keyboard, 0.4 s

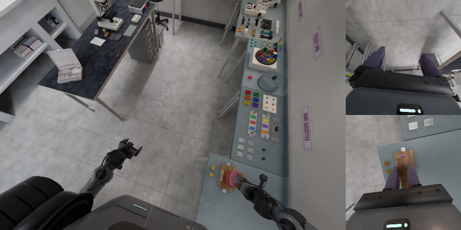R 394 778 -97, 11 94 32, 95 0 -31, 25. L -254 801 103, 9 90 43, -86 -15 48, 94. Base. Camera 985, 0 93 36, 100 0 0

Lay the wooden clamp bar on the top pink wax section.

R> f4 s1 x25
